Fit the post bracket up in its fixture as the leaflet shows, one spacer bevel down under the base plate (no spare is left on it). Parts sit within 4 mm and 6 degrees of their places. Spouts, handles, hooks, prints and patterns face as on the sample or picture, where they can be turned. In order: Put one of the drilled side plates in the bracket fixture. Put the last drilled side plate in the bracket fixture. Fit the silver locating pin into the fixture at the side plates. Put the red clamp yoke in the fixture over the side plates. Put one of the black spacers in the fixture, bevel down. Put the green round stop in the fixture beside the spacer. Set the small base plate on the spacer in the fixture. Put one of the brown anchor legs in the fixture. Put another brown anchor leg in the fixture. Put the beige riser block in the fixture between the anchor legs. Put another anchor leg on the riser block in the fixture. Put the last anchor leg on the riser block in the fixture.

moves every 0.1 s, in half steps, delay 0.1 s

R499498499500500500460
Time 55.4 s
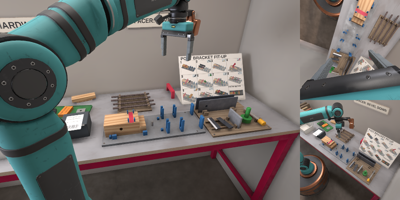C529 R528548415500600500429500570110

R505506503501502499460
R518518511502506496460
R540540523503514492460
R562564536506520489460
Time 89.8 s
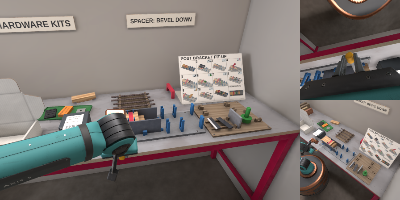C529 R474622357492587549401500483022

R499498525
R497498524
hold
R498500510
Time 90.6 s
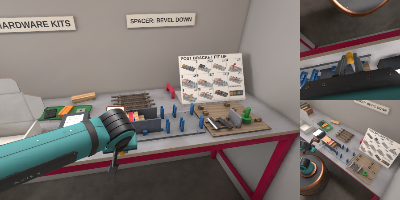C529 R474622362492587549401500483022

R498498515
R495498534
R494498553
R492498566
R489500572
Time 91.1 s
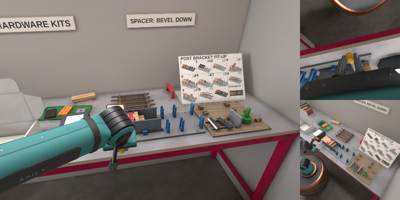C529 R473622367492587549401500483022

R489498574
R488498570
R489498563
R490498555
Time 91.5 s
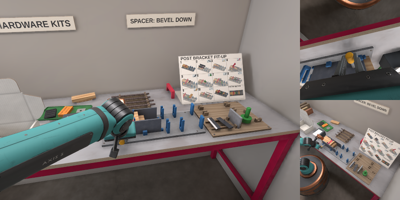C529 R471622380492587549401500483022

R492498545
R493498541
R494498535
R496498525
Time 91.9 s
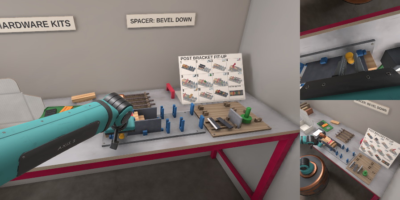C529 R470622386492587549401500483022

hold
hold
hold
hold
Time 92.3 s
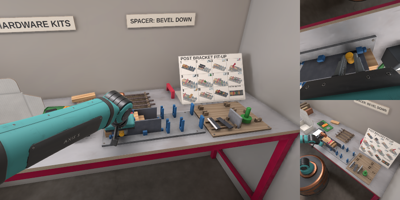C529 R469622388492587549401500483022

hold
hold
R499500499
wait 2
R499500499500500500510
R497500500499500499506
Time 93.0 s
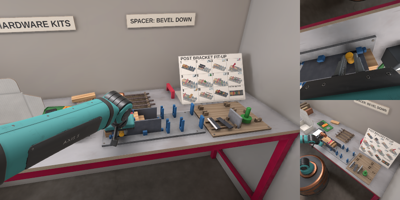C529 R469622388492587549401500483031

hold
hold
R500498500
hold
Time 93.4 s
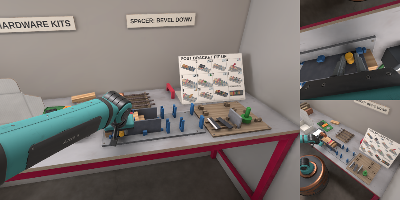C529 R469622388492587548401500483028

hold
R502480496
R500456492
R502424490
R504402496500500497500
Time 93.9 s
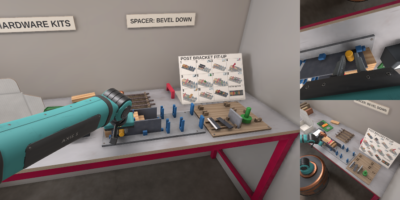C529 R469617387492587548401500483028

R515408516499500496500
R526428544499500496500
R544458579497500494500
R556480605499500493525
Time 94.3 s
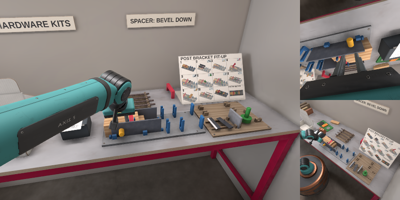C529 R474604394495588548401503483028

R568494621499500493500
R571500627499500493500
R573500630499500493500
R572498632498500491500
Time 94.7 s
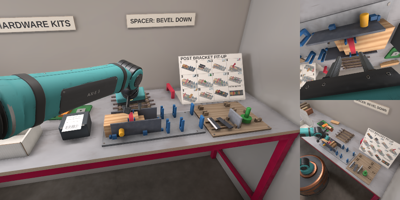C529 R484603412497588547402506483053

R572498629498500491500
R572498629499500490500
R572500629500500492500
R572498629500500492500
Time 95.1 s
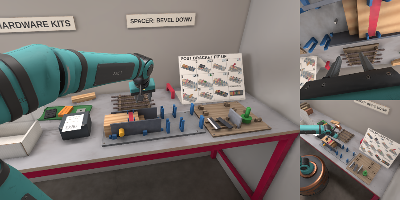C529 R496603433501589546402510483053

R572498629499500493500
R572498629499502493500
R571500627500502492500
R571502627500500492500
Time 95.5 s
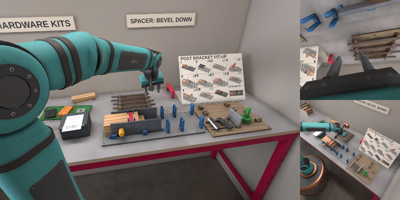C529 R507604454505589545402514483053

R571508627500500492500
R572514626498500491500
R572522626498500491500
R570528623499500493500
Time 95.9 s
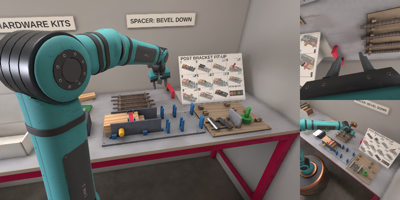C529 R519606475509590543403518483053

R566534616500500492500
R558534604
R546528582500500494500
R534520559
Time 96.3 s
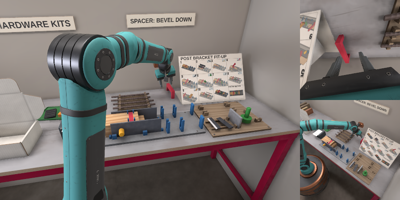C529 R529612493512590543404521483053

R520510531500500497500
R509502513
hold
hold
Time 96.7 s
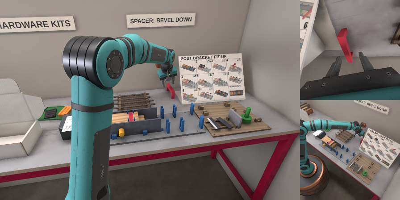C529 R531613497513589543404522483053

hold
hold
hold
R500496494
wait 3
R500496497
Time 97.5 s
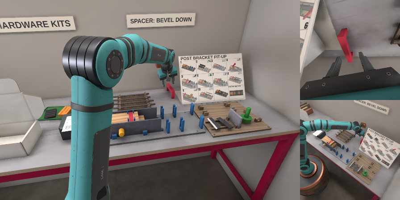C529 R531613497513589543404522483053

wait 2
R504510502
R505526506
R509544510
R511550512
R509544510
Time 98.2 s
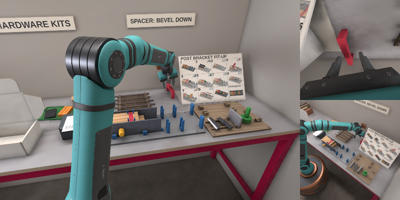C529 R532619498513589543404522483053

R507534507
hold
R503508500
hold
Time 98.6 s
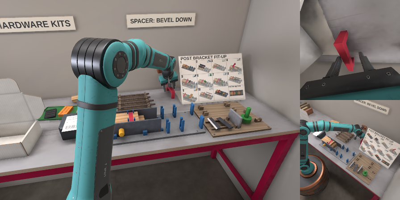C529 R533623499513589543404522483053

R500498497
R500498497500500500460
R499498499500500500460
R499496499500500500460
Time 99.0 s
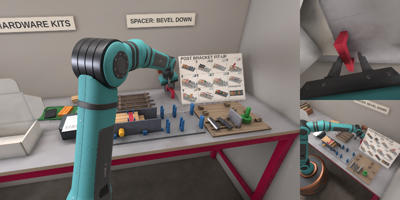C529 R533624499513589543404522483026

R499498499500500500474
hold
hold
R496492496500500503500
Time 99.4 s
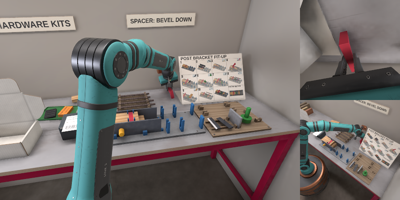C529 R533624499513590543404522483019

R488484495498500510500
R475470493497500521500
R462454491497500530500
R458448489497500532500
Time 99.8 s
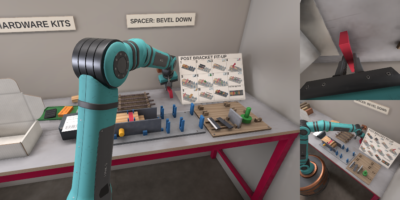C529 R530621499505591541402513483019

R462452491497500527500
R475460493498500518500
hold
R495484497500500506500
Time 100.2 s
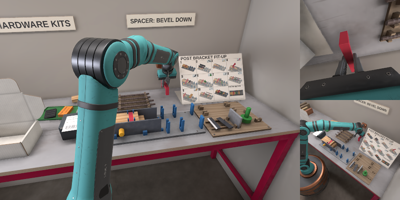C529 R525615498494592539402501482019

hold
hold
hold
R493488480
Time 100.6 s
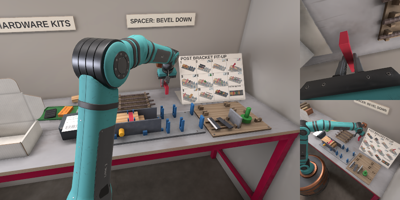C529 R525615498493592539402500482019

R484480461
R467468430
R453458405
R444452386
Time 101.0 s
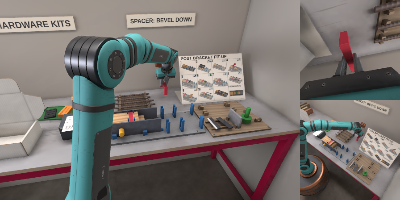C529 R521612490493592539402500483019

R440450379
R439450378
R439450378
R438450376
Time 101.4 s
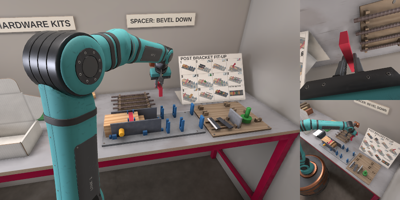C529 R511605471493592539402500483019

R438450376
R439454375500502500500
R439458375
R438466373
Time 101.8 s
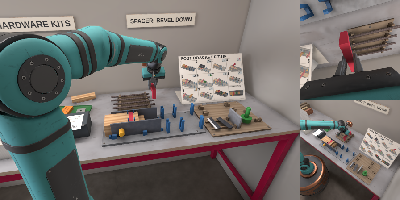C529 R500598449493592539401500483019

R436472372
R435480370
R435486370
R435490370
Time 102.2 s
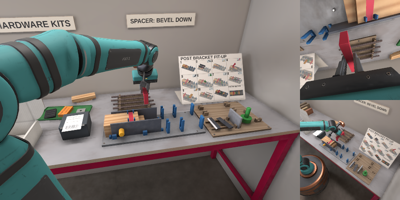C529 R491595431494592539401500483019

R435494373
R441502383
R449512398
R463522426
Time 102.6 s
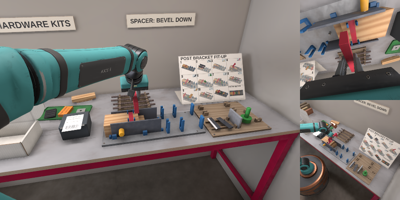C529 R481596410494592539401500483019

R476526452
R487518477
hold
hold
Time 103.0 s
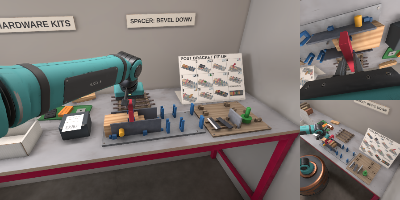C529 R479600406493592539401500483019

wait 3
R499496499
hold
hold
R499504499
R499514499
R499524499
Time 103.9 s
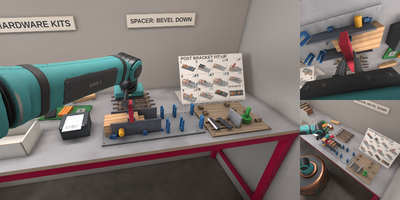C529 R479601406493592539401500483019

R499530499
R499534499
R499536499
R499532499
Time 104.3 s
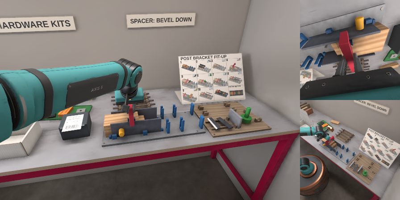C529 R479607406493592539401500483019

R497528497
R497518497
hold
hold
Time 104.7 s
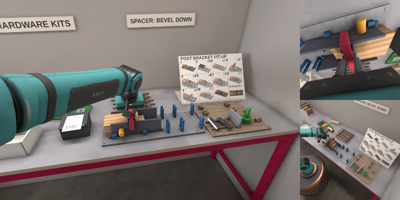C529 R478611406493592539401500483019

hold
R500500500499500499510
R500500500499500499506
hold
hold
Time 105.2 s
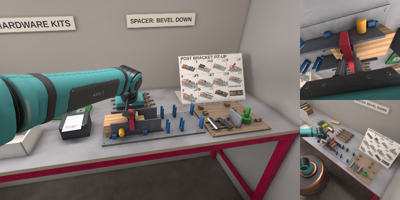C529 R478611406493592539401500483019

hold
hold
hold
hold
R499480496
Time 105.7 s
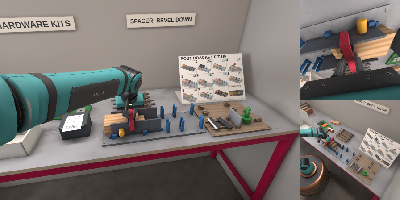C529 R479611406494592539401500483025

R500462492
R502448490
R509446492497500500500
R530460497496498498500
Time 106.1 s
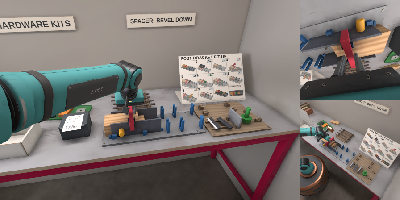C529 R479604405494592538401500483025

R556478503493498498500
R590492508490496498500
R615498512489494497506
R632500513486492496500
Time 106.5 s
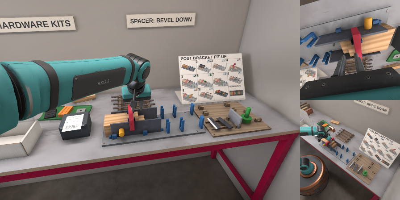C529 R491602406494594534402500481029

R639500515486492496500
R641500514485492495500
R641500514485492495500
R641500514486492494500
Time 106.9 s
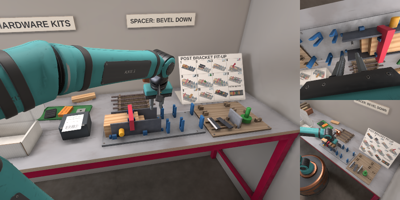C529 R513602409494596526403501477031

R641500514486494494500
R642500515486494494500
R644500514485494495500
R644502514485492495500
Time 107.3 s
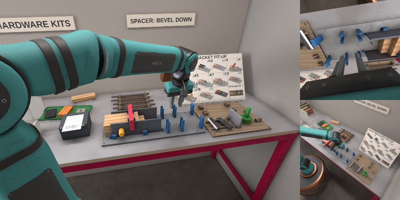C529 R536603411496598519404501473031

R642506512485492495500
R638512513486492496500
R638520513488492495500
R638528513488492495500
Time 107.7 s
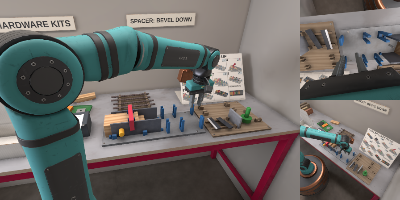C529 R562605414497599510405500468031

R635532513486492494500
R627534513486494494500
R614534511488494495500
R587526508490496495500
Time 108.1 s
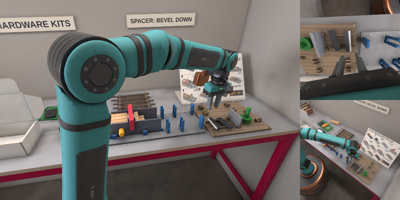C529 R582611416499600503407500464031

R563518505493496498500
R534508502496498498500
hold
R503500500
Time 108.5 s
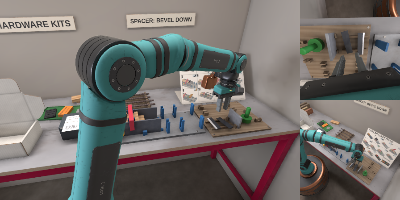C529 R588613416500600500407500463031

hold
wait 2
R499510499
R500522500
R500538500
